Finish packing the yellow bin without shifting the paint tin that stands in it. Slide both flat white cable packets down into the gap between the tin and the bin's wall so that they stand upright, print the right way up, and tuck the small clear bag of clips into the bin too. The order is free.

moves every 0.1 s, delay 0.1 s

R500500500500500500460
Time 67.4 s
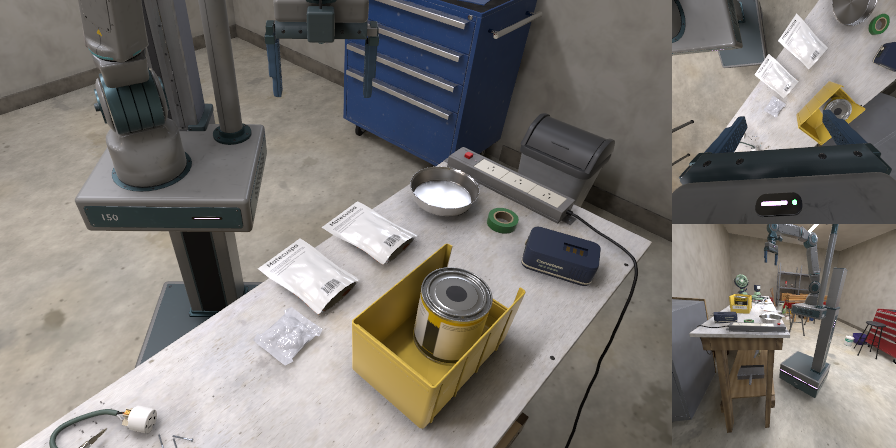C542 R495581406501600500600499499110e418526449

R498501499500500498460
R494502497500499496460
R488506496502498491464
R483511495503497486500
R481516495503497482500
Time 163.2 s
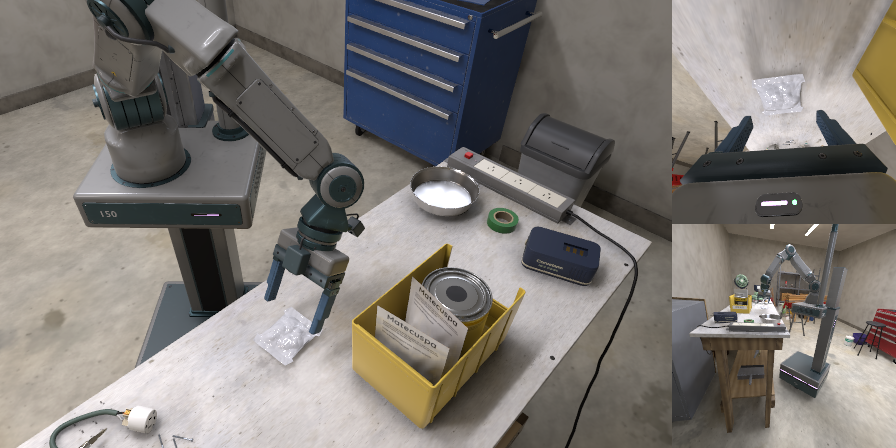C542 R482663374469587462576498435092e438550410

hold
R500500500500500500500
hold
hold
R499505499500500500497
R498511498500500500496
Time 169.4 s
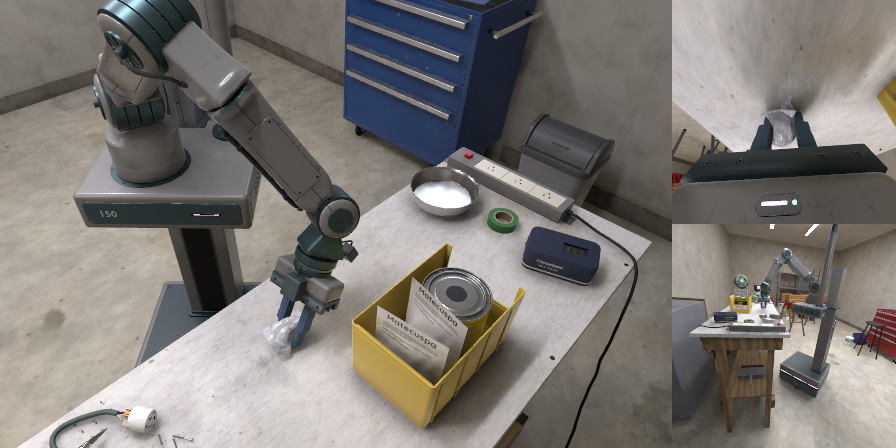C542 R480676373468587461577499436028e442558405

R500500500
hold
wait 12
R501490500500502499500
R502480501500505497500
R505473501500510493500
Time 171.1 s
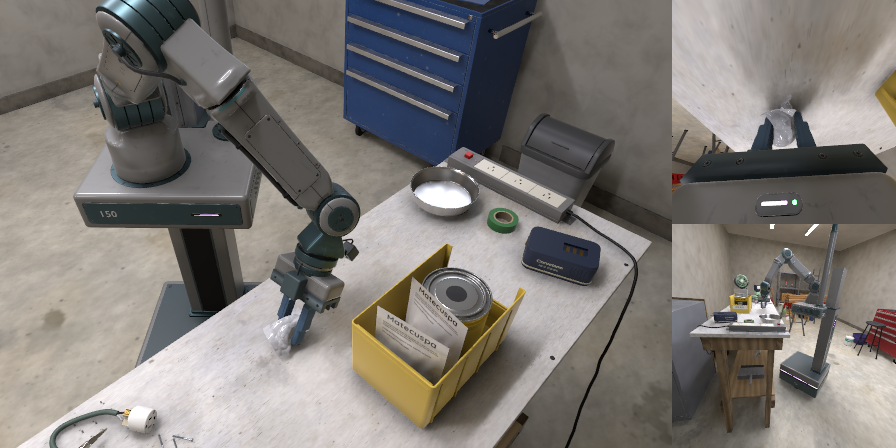C542 R480673373469587462576498435027e442557405

R508474502500515490500
R510475502501517488500
R510475502501517487500
R510474501501517487500
R510475501500518488500
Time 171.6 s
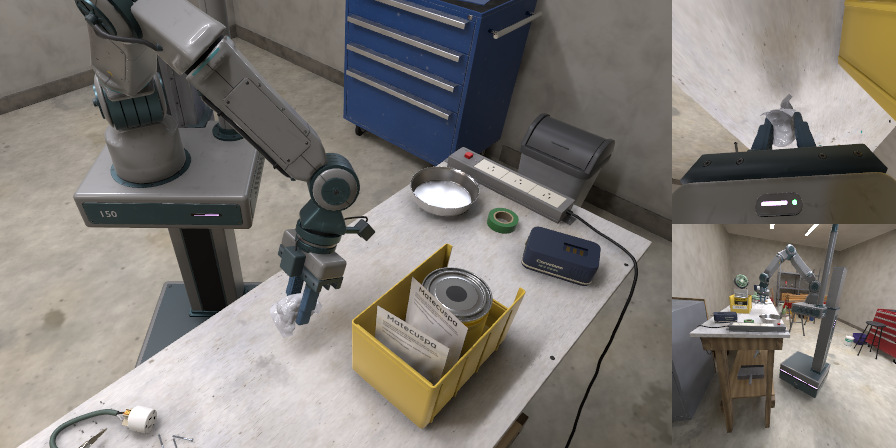C542 R484661374477592469555487418027e435549409

R511476501501518488500
R511476501501517488500
R511476500501517488500
R512477500500517488500
R513478500500517488500
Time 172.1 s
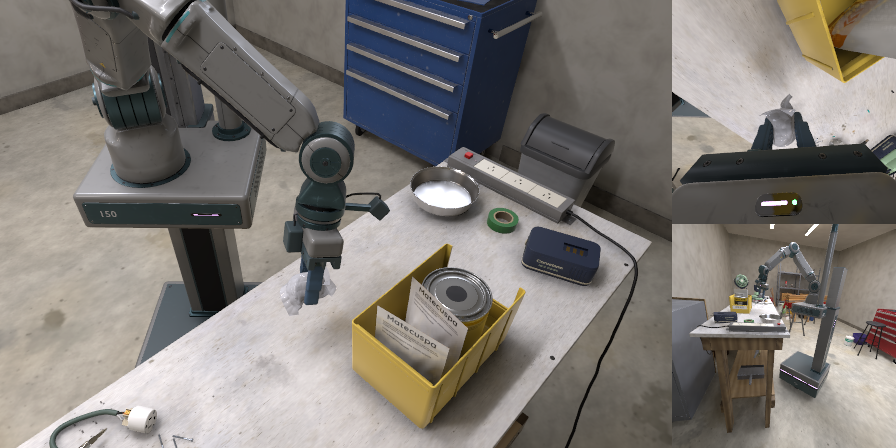C542 R490648374488596476524479405027e429543413

R513478498500517487500
R514479497501517487500
R515479497501517487500
R516481496501517488500
R517481495500517488500
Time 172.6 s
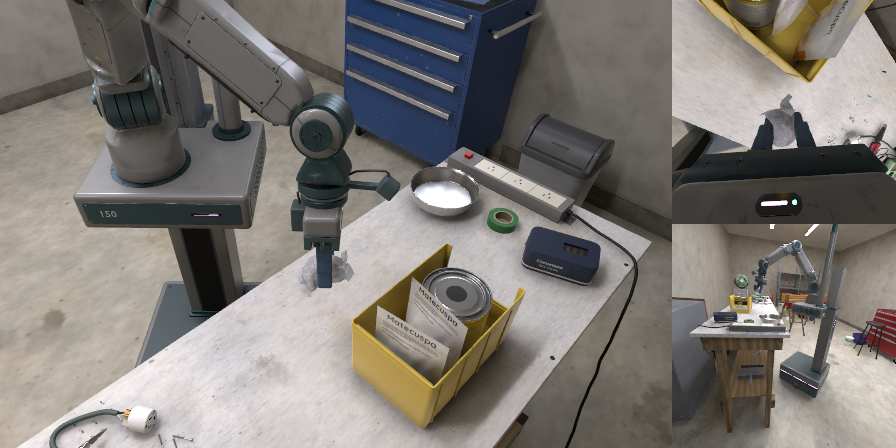C542 R497638373503597478490478403027e425539417

R519483494501517488500
R520484493501517488500
R522485491501517487500
R523486490500517487500
R525487489500517488500
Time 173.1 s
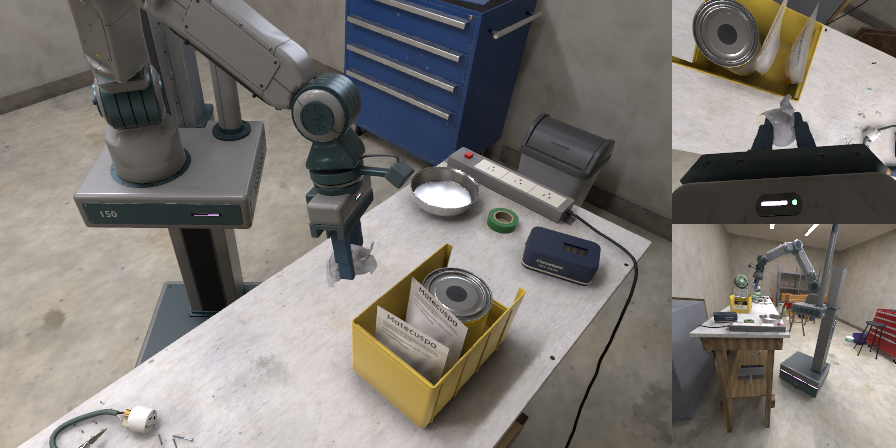C542 R507629369517596476458485410027e425538419

R527488488500517488500
R528490486501517488500
R527492486501516488500e511508494
R522494488500512491500e508508493
R515496492500508494500
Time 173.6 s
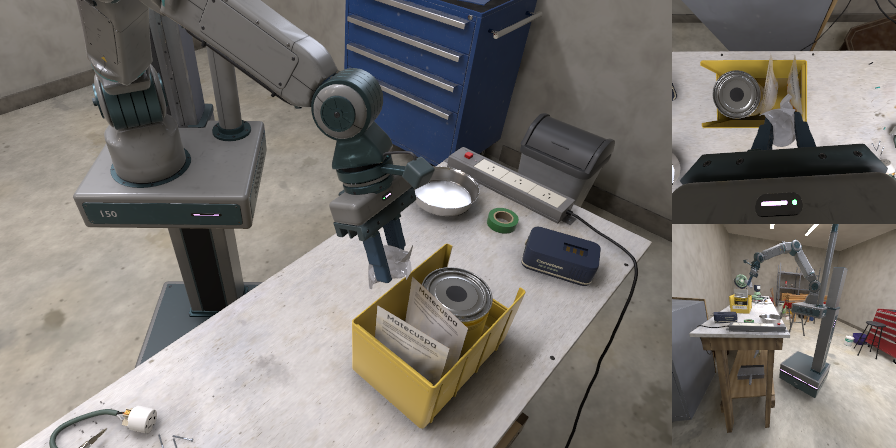C542 R520624363529591470433497426027e430540418

R507497496500504497500
hold
R500500500
hold
hold
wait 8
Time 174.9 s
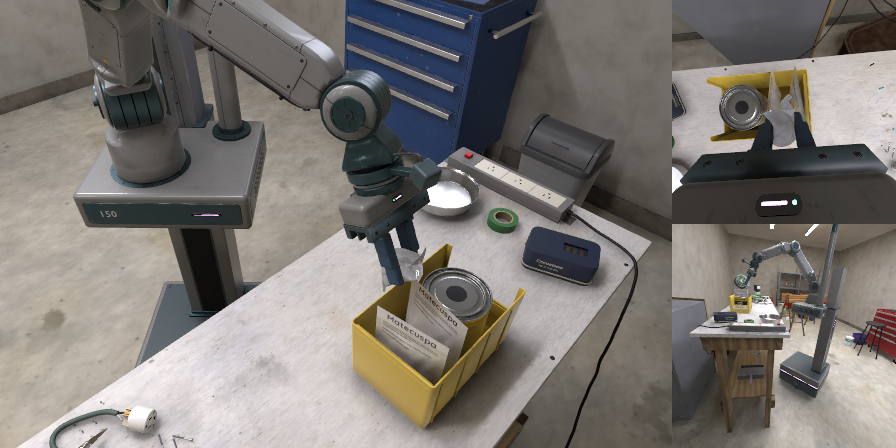C542 R523623361530590469429500430027e431542417

hold
hold
hold
hold
hold
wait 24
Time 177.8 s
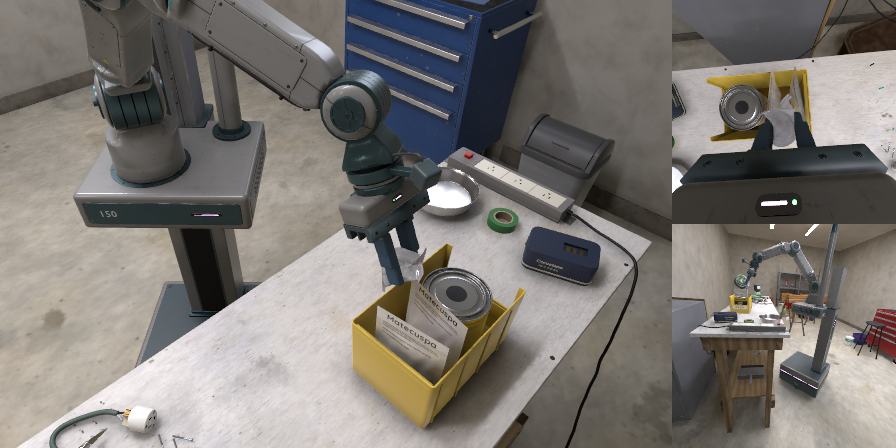C542 R523623361530590469429500430027e431542417

hold
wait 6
R500508499
R501519498
R502534497500501500500
R502543497
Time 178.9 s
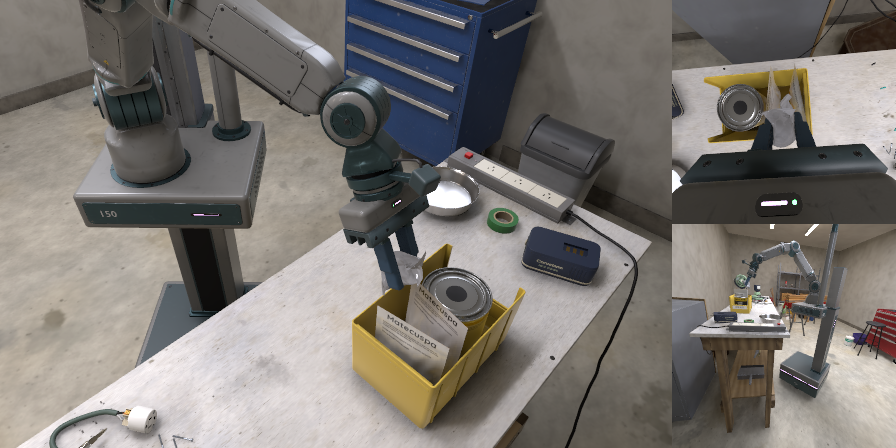C542 R523627361530590469429500430027e432543416

R500546499
R497544501
R496540504
R495536505
R497529503
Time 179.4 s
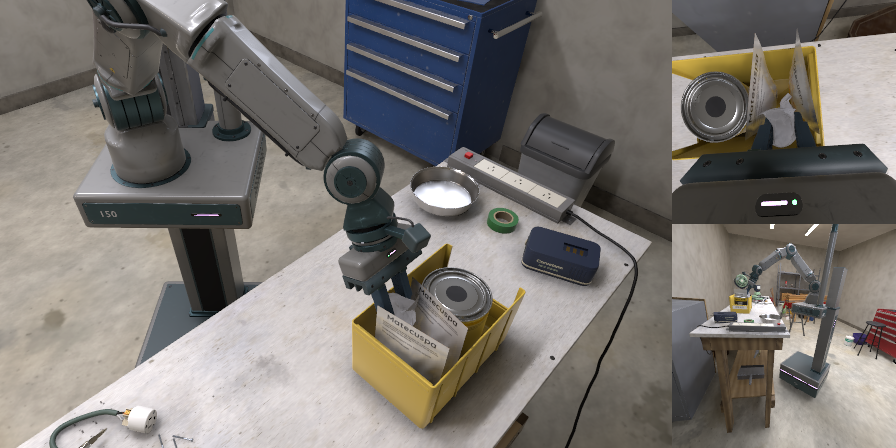C542 R523648360530590469428500430027e438549411

R499522500
R501515499
R501509500
R500503500
hold
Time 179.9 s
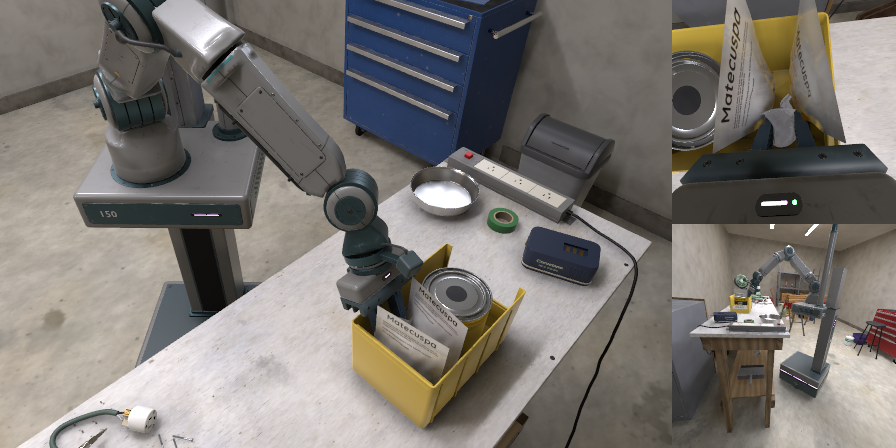C542 R523659361530590469428500430027e442553410

hold
hold
hold
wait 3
R500500500500500500512
hold
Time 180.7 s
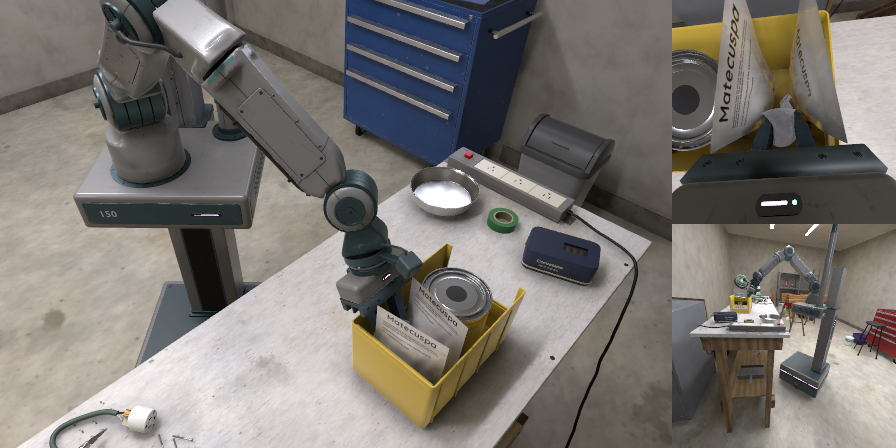C542 R523659361530590469428500430027e442553410

hold
R499496500
R498490501
R497480502
R496472504e489485509
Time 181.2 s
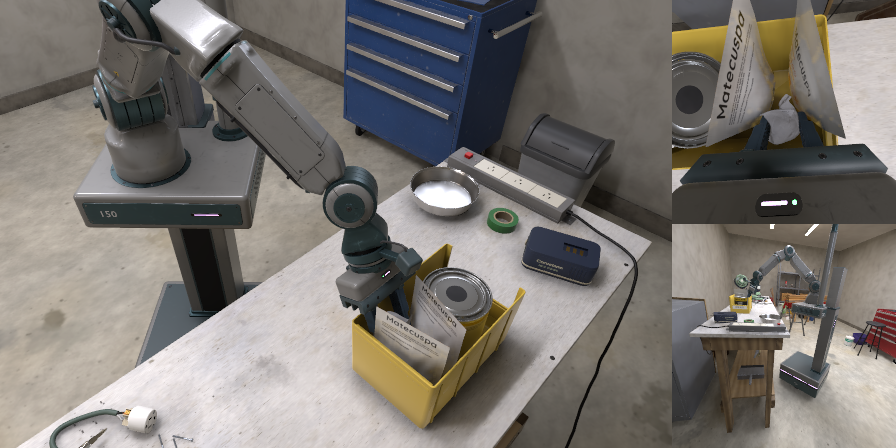C542 R522657361530590469428500430039e441552410

R495465505e485482512
R494460507e483480513
R492456507
R491453509
R490451509
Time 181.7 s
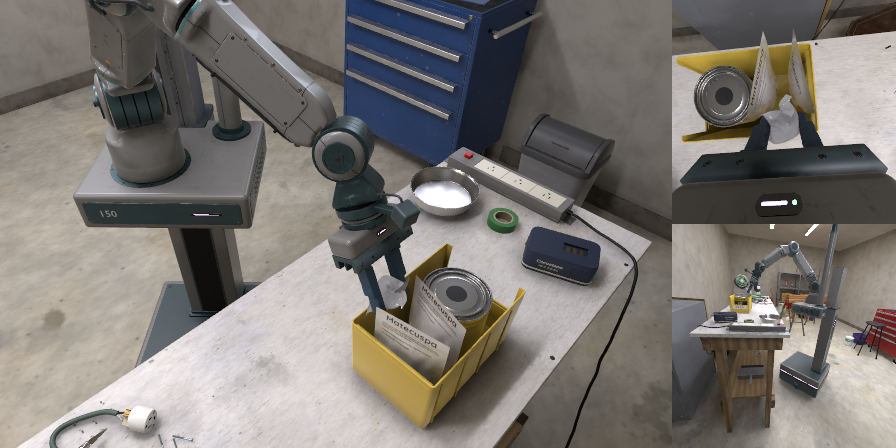C542 R519638364530590468428500430039e434543416

R490449510500500500531
R491454508
R493462507
R496477504
R499490501
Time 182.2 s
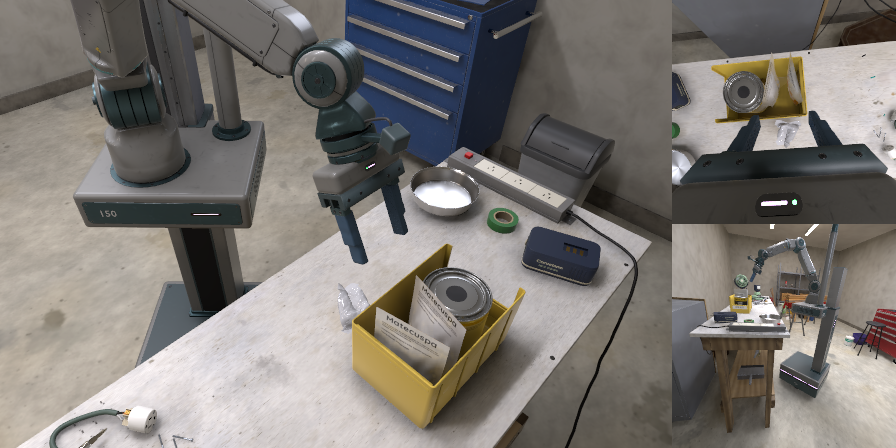C542 R515616369531590468428500430070e424534424

R500498500
hold
hold
hold
hold
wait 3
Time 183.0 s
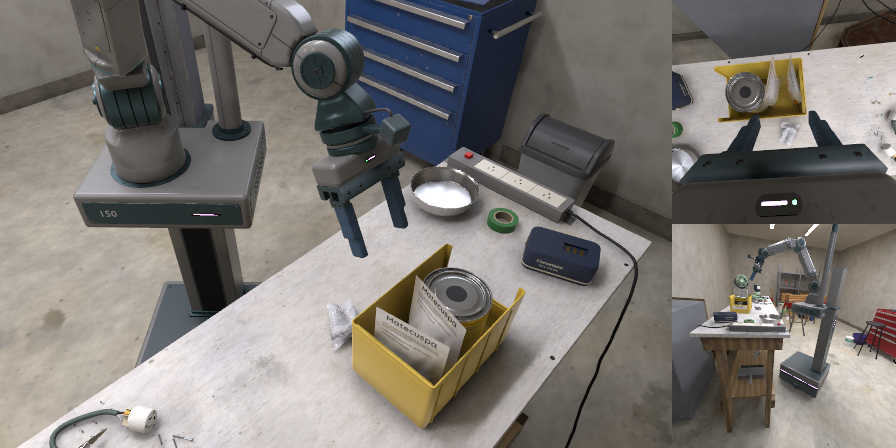C542 R515614369530590468428500430070e423534425

R497508503502503501518
R493517507504506502500
R488529513506509504500
R485537517507512506500
R483542519508514507500
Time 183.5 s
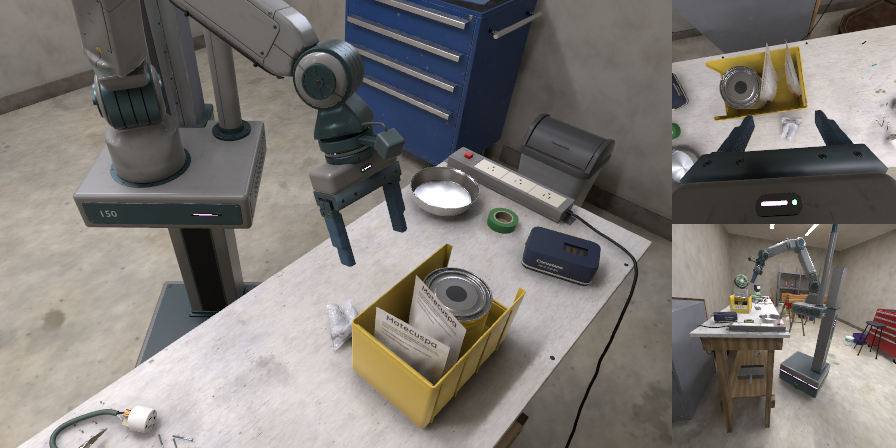C542 R513621371526592471424501435088e424534425

R484543518508514507500
R485543514507512505500
R488544511506509504500e516511492
R492544508504506503500
R496543505502504502500
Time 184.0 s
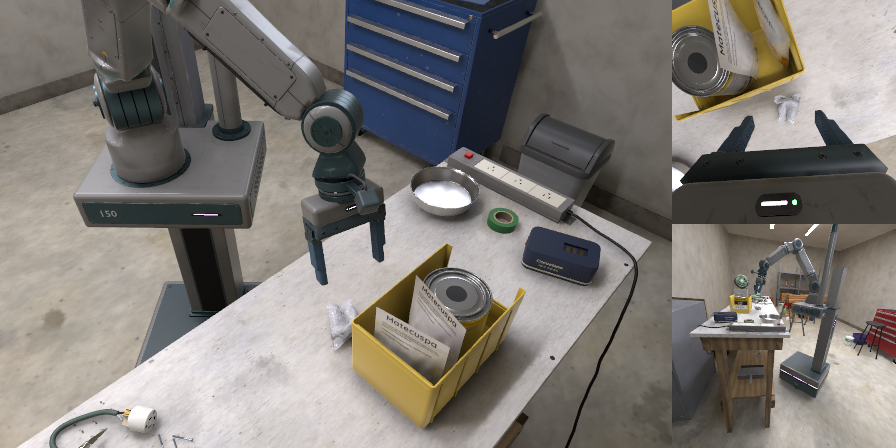C542 R505642379511597479412500453088e431538422

R498540502501502501500
R499536500
R501527499
R501517499500500500500
R500508499
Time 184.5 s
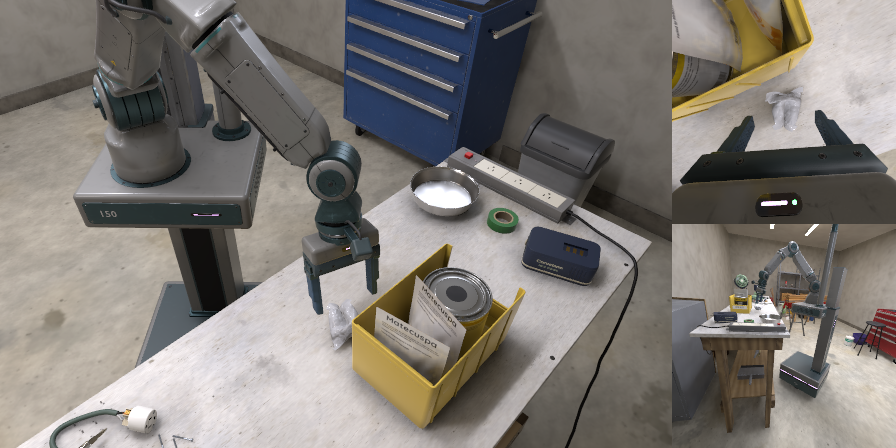C542 R504661380509598481410500457088e439545416

hold
hold
hold
R500505500
R499511500
R499521499
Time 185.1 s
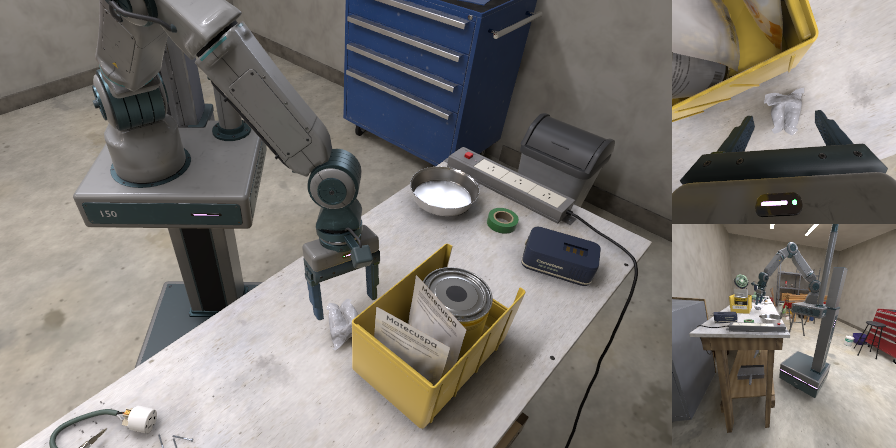C542 R504664380509598481410499457088e440547415

R498525498
R499525498
R499520499
R500513500
R500507500
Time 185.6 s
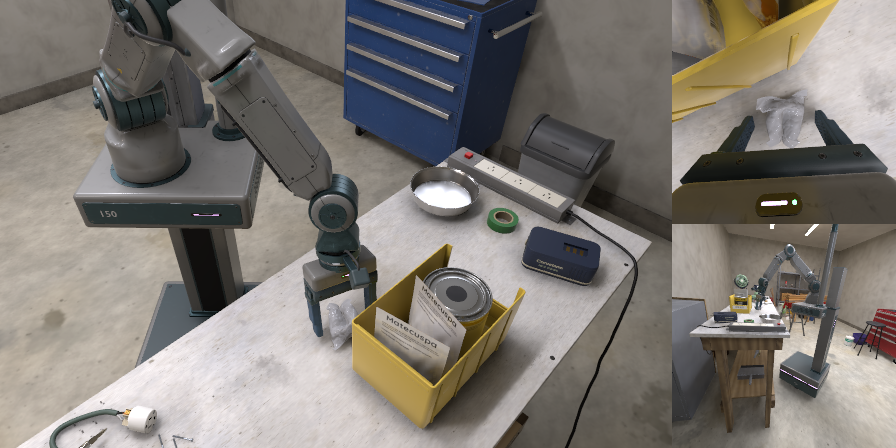C542 R504675379508598481410499457088e445552412

hold
hold
hold
R499501500500500500497
hold
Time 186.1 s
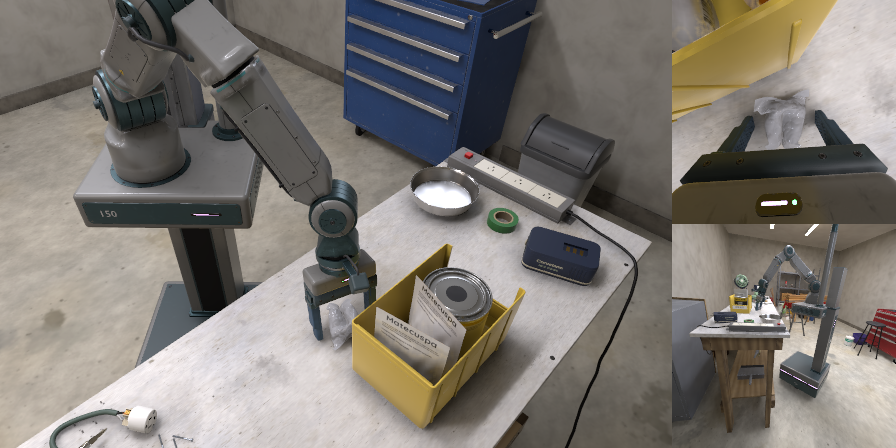C542 R504677379509598481410500457088e446553412

R499500500500500501497
hold
R500501500500500500497
hold
R500501500500500500497
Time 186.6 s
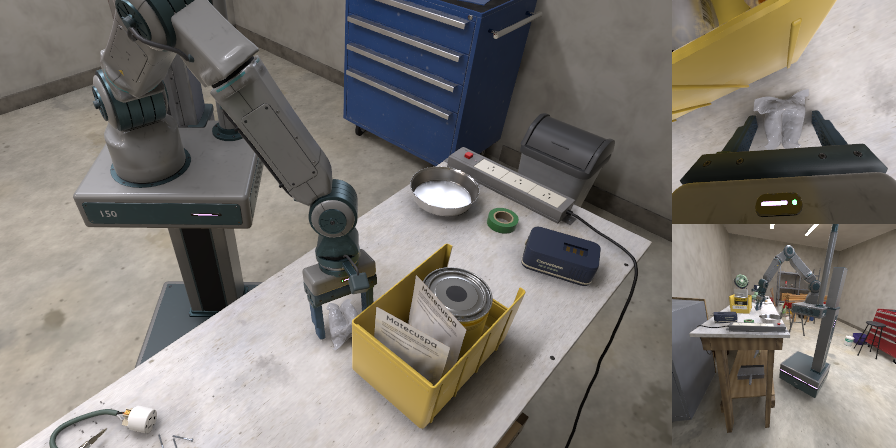C542 R504677379509598481410500457079e445553412

hold
R500500500500500501497
hold
R500501500500500500497
hold
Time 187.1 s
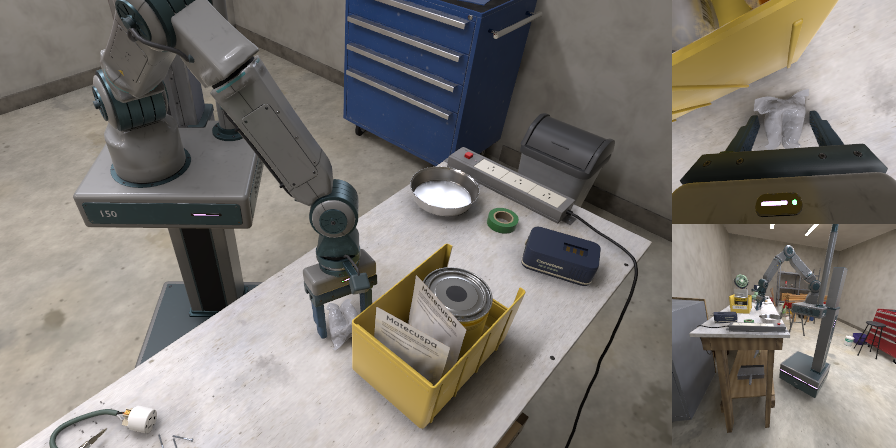C542 R504677379508598481410499457070e445553412

R500501499500500500497
hold
R500500499500500500497
hold
R500500500499500500497
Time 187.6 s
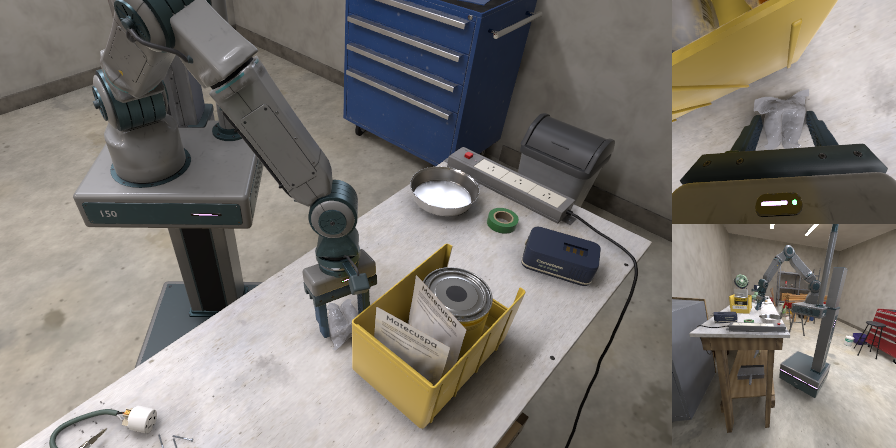C542 R504677379509598482410500456063e445553412

R500500500
R500500500500500500497
hold
R499500500500500500497
hold
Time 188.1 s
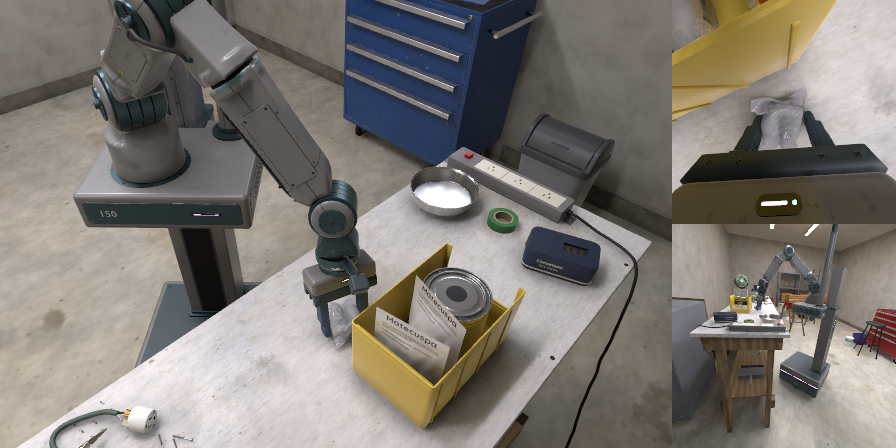C542 R504677379509598481410500456054e445553412

R500500500500500500497
hold
R500500500500500500497
hold
R500500500500500500497
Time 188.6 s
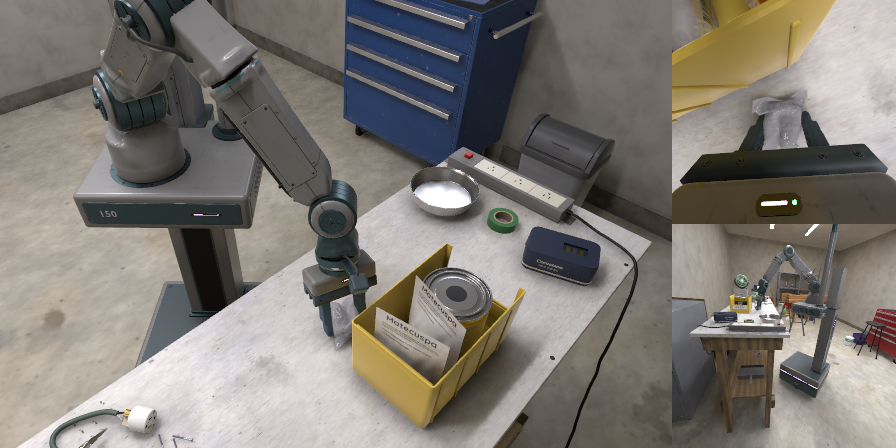C542 R504677379509598481410500456049e445553412

hold
R500500500500500500497
hold
R500500500500500500497
hold
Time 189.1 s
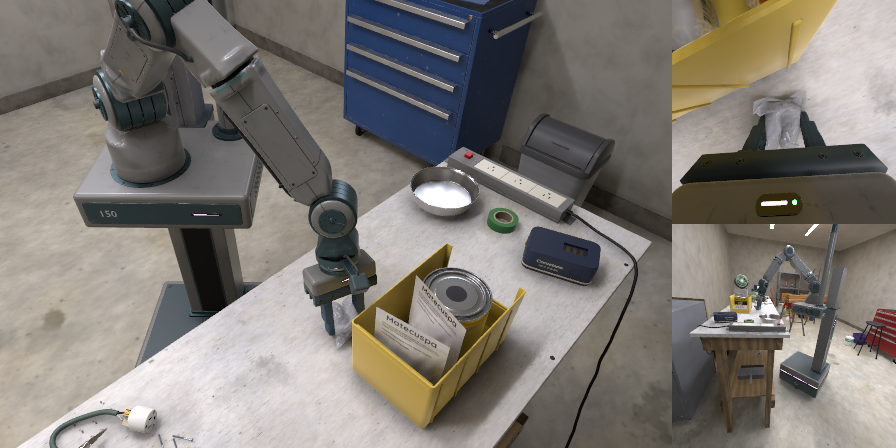C542 R504677379509598481410500456040e445553412

R499501500500500500497
hold
R500500500500500500497
hold
R500500500500500500497
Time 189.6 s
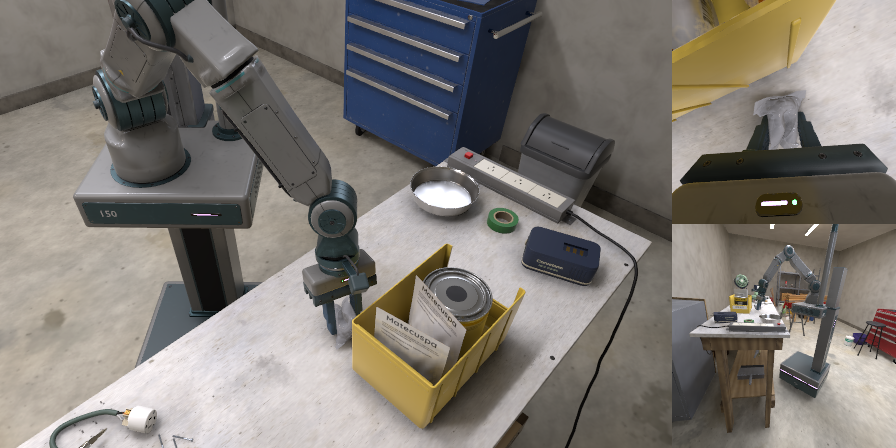C542 R504677379509598481410500456035e445553412

hold
R500501500500500500497
hold
R500501500500500500497
hold
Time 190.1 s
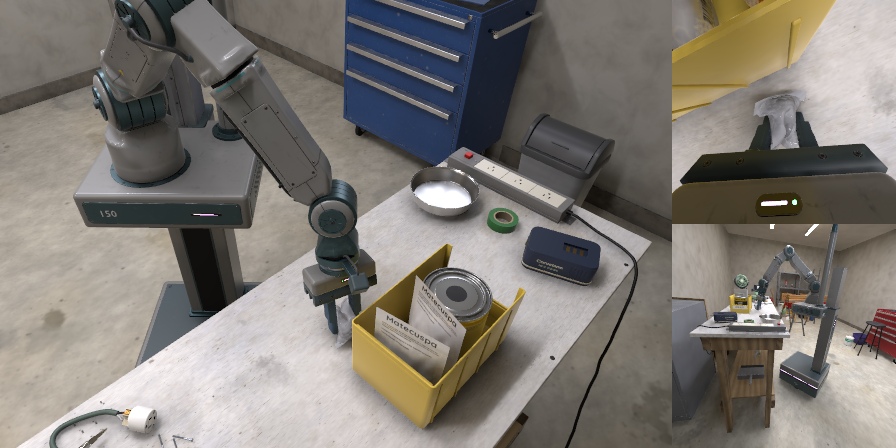C542 R504677379509598481410500456029e445553412

R500500500500500500497
hold
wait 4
R499499499
R499491500500499500500
R499481500499498499500
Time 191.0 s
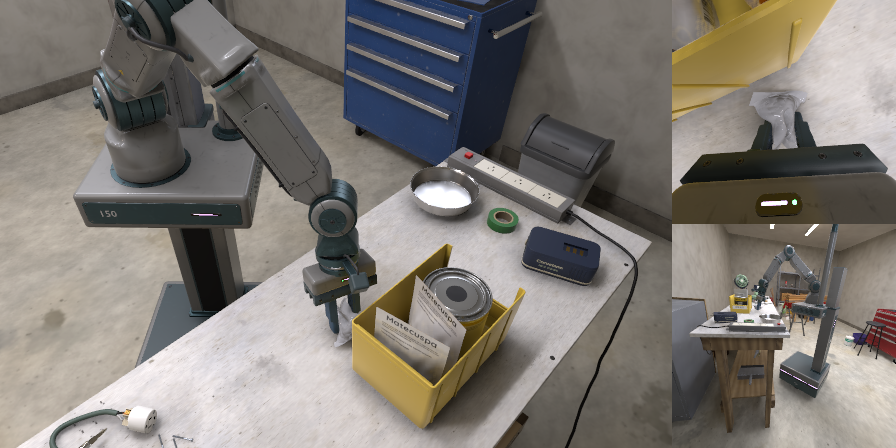C542 R504676379509598481410500456027e445553412

R499466502496494498497
R498455503494491496496
R499448503493489495500
R500447501494489495500
R503447500494490496500
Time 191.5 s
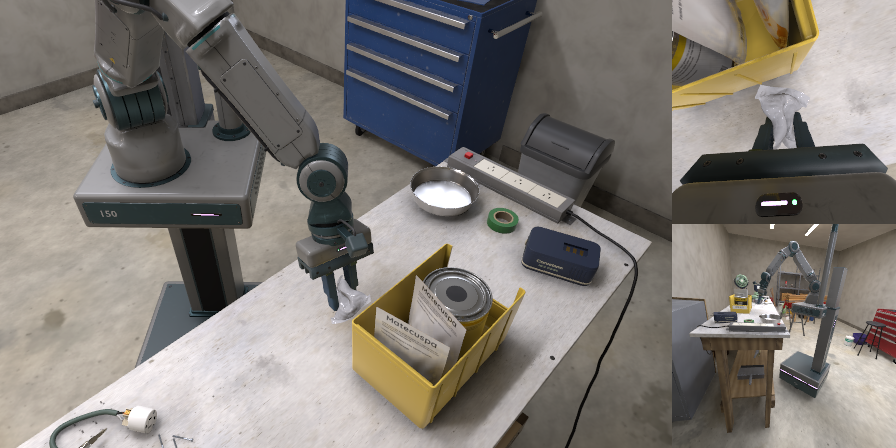C542 R503659380516596476415500447025e436542419

R504448499495490496500
R506452497495491496500e479483518
R509457493495492496500
R515465489496493497500
R519473483497495498500
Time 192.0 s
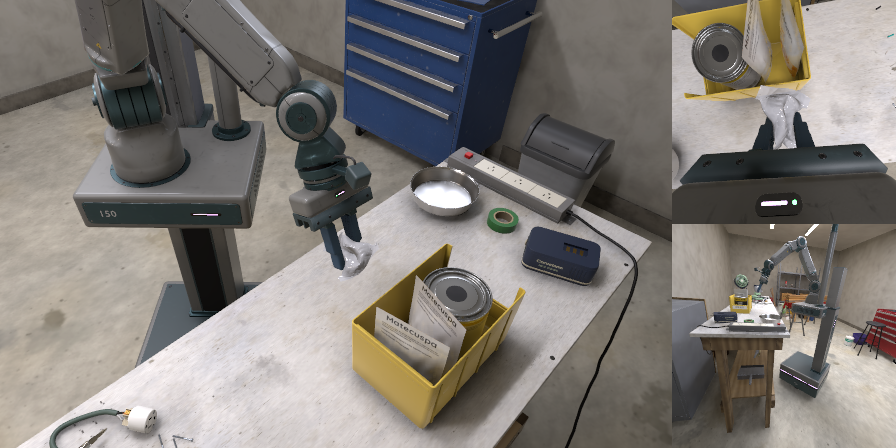C542 R506634379527592470425500434025e424532428

R524485476498497499500
R529493472499498499500
R531499470
R530500471
R522501477
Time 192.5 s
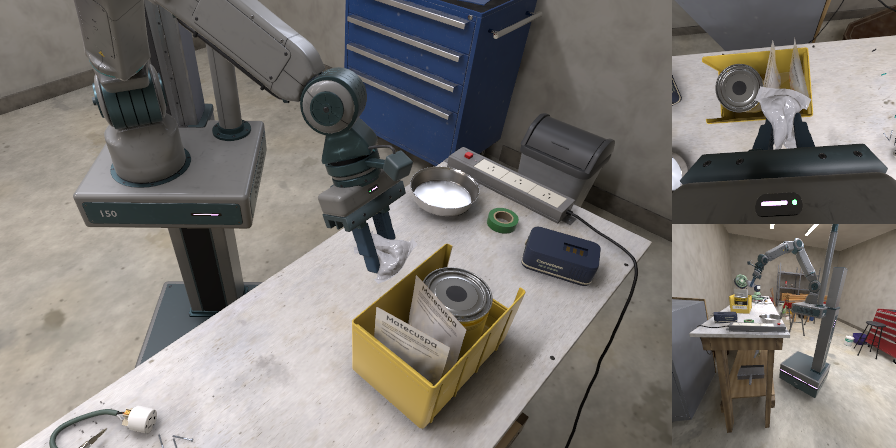C542 R518627368530590469429499429025e428538420

R515501486
R506500493
hold
hold
hold
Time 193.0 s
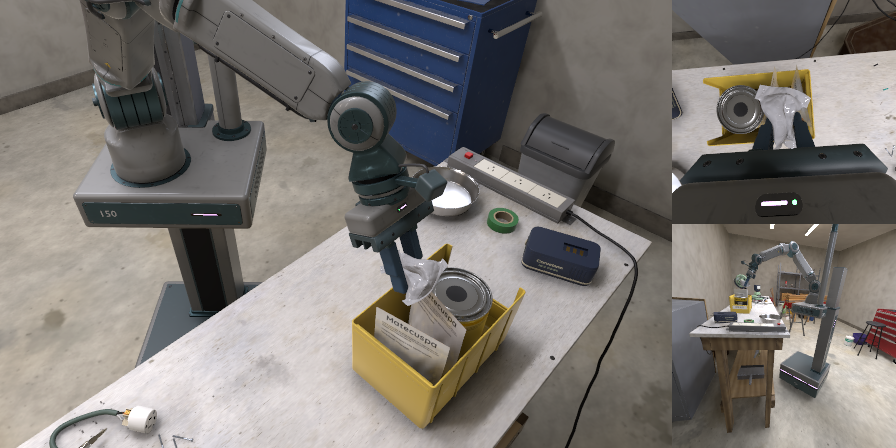C542 R525627361530590469429499429025e433544414

hold
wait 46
R501507500
R501517499
R501531498500501499500
R502539497
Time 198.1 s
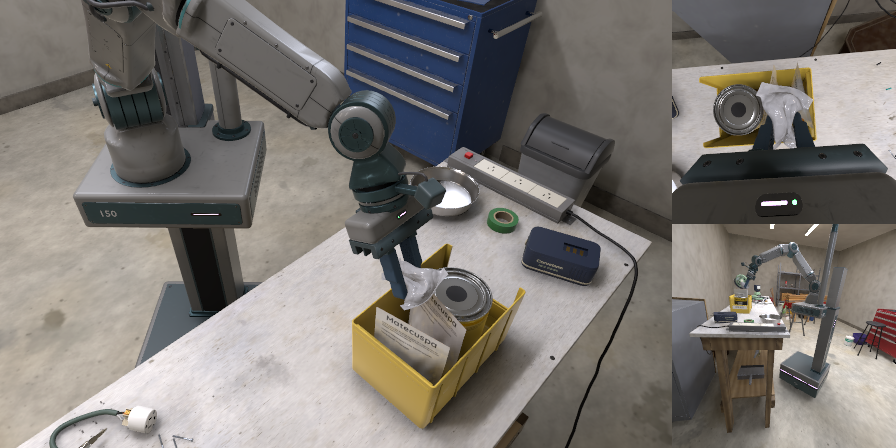C542 R525631360530590469429499430025e433545414

R501542499
R499540501
R495535504
R493529506
R494525506
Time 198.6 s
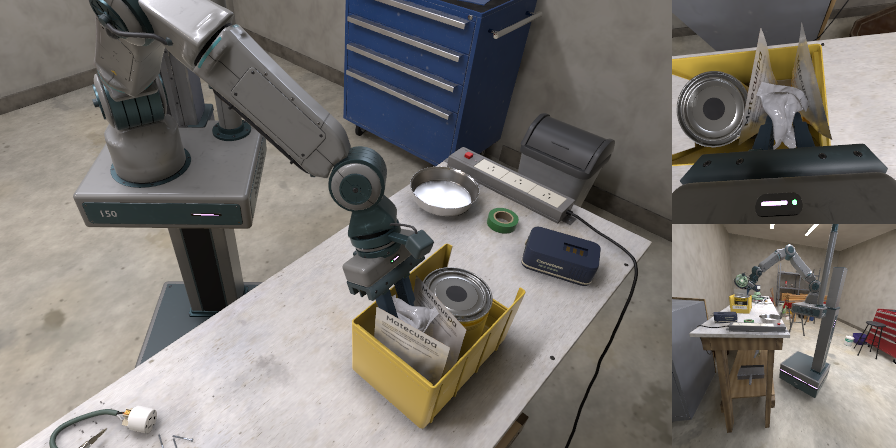C542 R524651360531590468429500430025e439550410

R497521504e510505502
R499515501e508505501
R500509500e506504500
R499504500
hold
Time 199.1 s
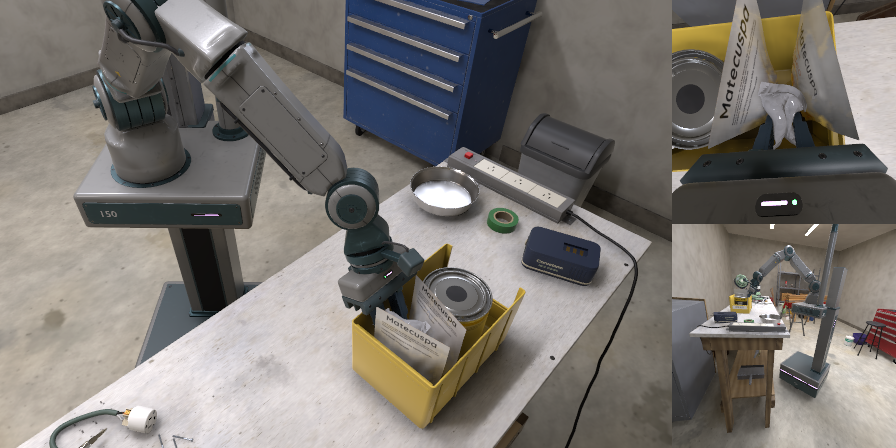C542 R523659362531590468429500430025e442553410

hold
R500500500
hold
hold
R500499500500500500526
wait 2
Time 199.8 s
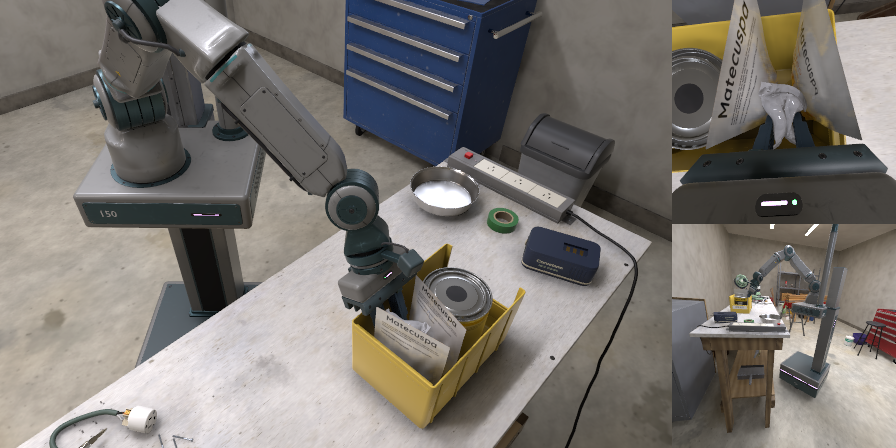C542 R523659362531590468429500430027e443553410

hold
R500500500
hold
hold
hold
R499495501500500500490
